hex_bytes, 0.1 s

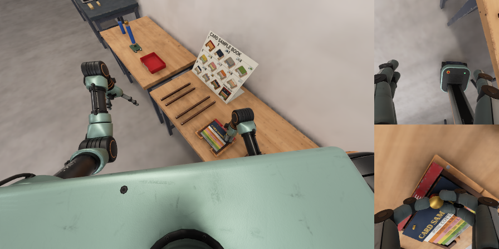R 242 709 272, 0 100 0, -28 0 -96, 13, tips 0 -18 129, 12 12 130, -12 12 130. L -364 588 410, 0 100 0, 99 0 12, 126, tips 0 75 145, 12 -74 147, -12 -74 147. Base. Camera 1609, 0 90 44, 100 0 0

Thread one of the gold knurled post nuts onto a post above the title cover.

7FE800807800800800FFF800800800800800800800800800800800800800800800000800800800800800800800800800800800800
